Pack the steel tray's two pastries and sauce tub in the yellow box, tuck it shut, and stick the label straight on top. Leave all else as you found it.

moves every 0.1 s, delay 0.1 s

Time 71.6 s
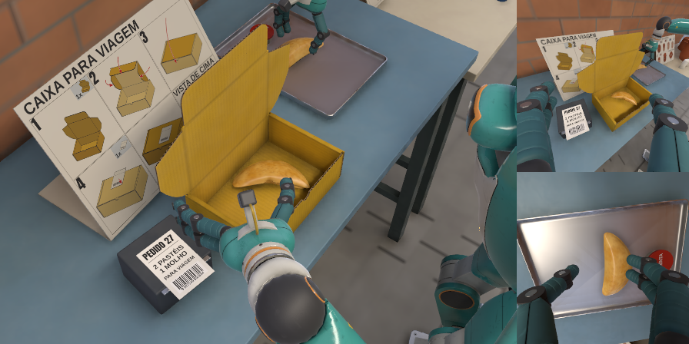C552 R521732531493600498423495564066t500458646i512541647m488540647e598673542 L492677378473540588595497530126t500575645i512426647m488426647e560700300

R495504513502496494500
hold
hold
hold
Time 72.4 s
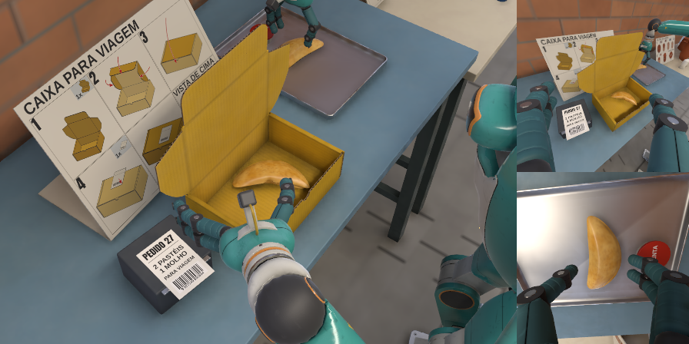C552 R520737538500600500426500567073t500454646i512544647m488544647e595676539 L492677377473540588595497530126t500575645i512426647m488426647e560700300

R500521503
R500521501501502500500
R500517500
R500511499500500500500
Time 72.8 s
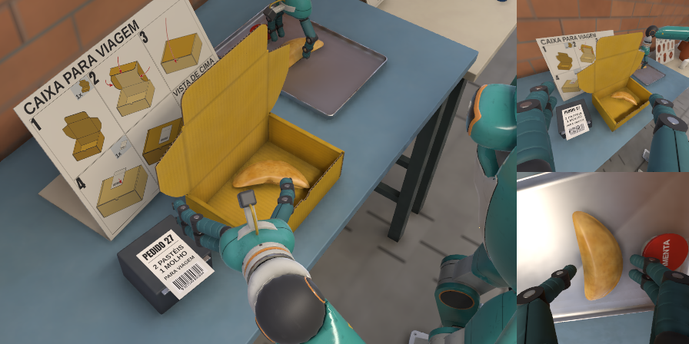C552 R520746539500600500431500572074t500454646i512545647m488545647e594680538 L492677377473540588595497530126t500575645i512426647m488426647e560700300

R500505500
hold
hold
Rt500504500i500496500m500496500
Rt500512500i500488500m500488500
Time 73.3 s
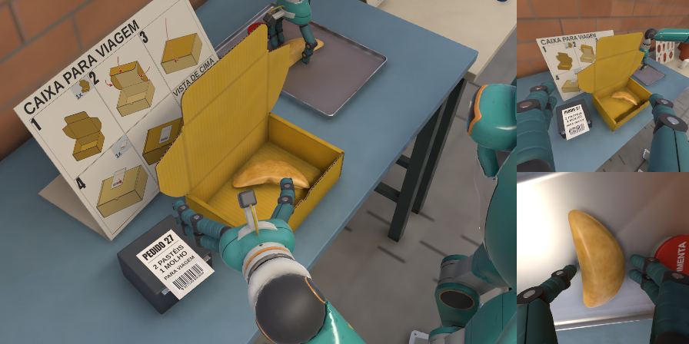C552 R520748539500600500431500572073t500454646i512545647m488545647e594680538 L492677377473540588595497530126t500575645i512426647m488426647e560700300

hold
Rt500512500i500488500m500488500
Rt500503500i500498500m500498500
Rt500504499i500497499m500497499
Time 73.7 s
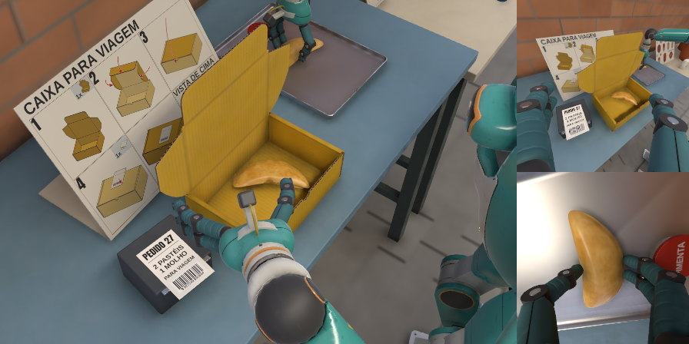C552 R520748539500600501431500572051t500466646i512534647m488535647e594680538 L492677377473540588595497530126t500575645i512426647m488426647e560700300

Rt500504499i500496499m500496499
hold
R500501500
Rt500503500m500497500
hold
R500499500i500497500m500497500
R500489500m500497500
R501479499t500503499i500497500m500497500
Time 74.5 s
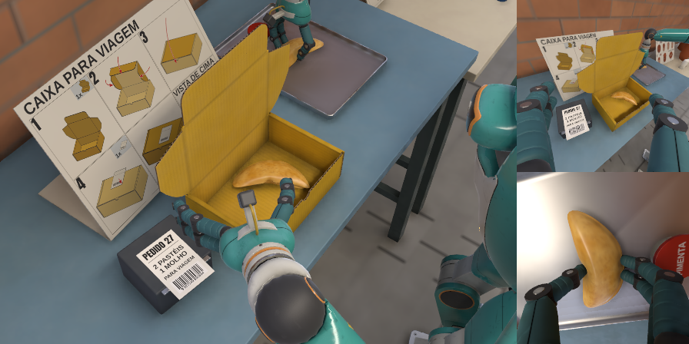C552 R520748539500600500431500572044t500470645i512531646m488531646e594679538 L492677378473540588595497530126t500575645i512426647m488426647e560700300

R505474491500501502500m500497500
R510476481499501503500i500498500
R518480470499501503500i500498500
R523483461499502503500m500498500
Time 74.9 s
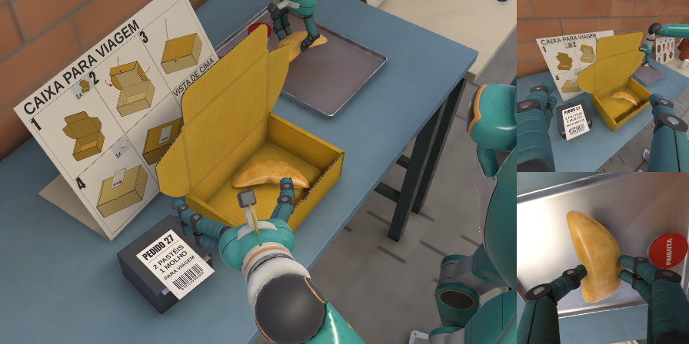C552 R523737533497600500432498573042t500471645i512530646m488530646e600675543 L492677377473540588595497530126t500575645i512426647m488426647e560700300

R525484456498502503500t500502500
R525484454498502503500
R523485453498502503500t500501500m500499500
R520485453498502502500
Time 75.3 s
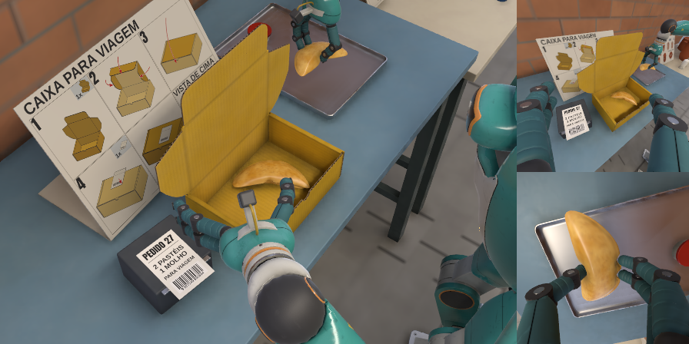C552 R534730514491600498434495575041t500471645i512529646m488529646e607673546 L492677378474540588595497530126t500575645i512426647m488426647e560700300

R515487451498502502500
R509488448498502502500
R502490448498502501500
R496491447497502501500
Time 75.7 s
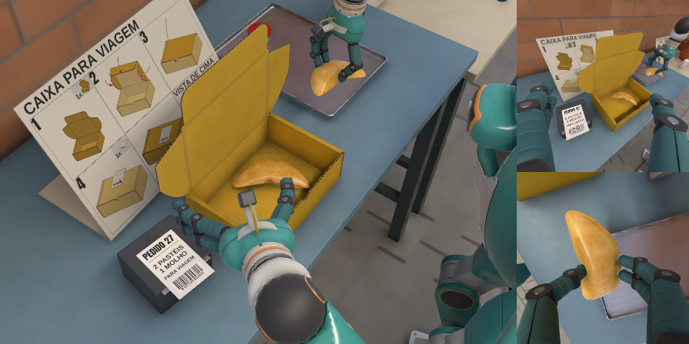C552 R539725492488599497437495577041t500471645i512529646m488529647e600674543 L493677378473540588595497530126t500575645i512426647m488426647e560700300

R490493447497502501500i500500501
R484495449498502501500
R480497451498502501500t500500501e462510467
R477498452498502501500i500499499e464509464
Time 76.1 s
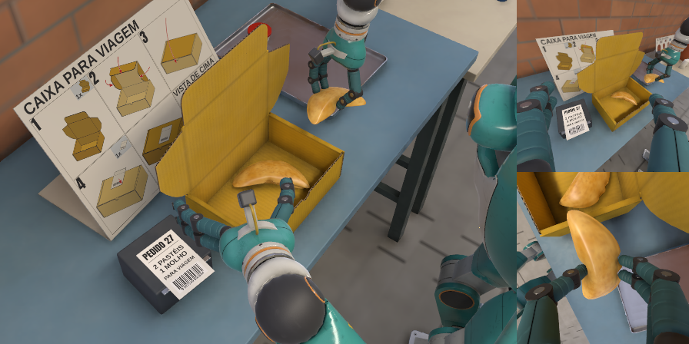C552 R534722469486599494439496579042t500471645i512530647m488529647e584678531 L492677378473540588595497530126t500575645i512426647m488426647e560700300

R475499453498502501500t500501500
R473500453498502501500
R472501454498502501500i500499500
R471501455498502501500
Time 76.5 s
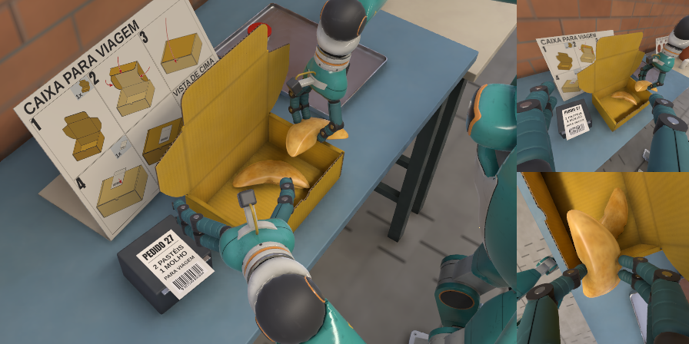C552 R523722449485598492442498581042t500471646i512529646m488529647e570679513 L492677378473540588595497530126t500575645i512426647m488426647e560700300

R471503456498502501500
R473506459498502500500
R478509468498502500500
R484510480
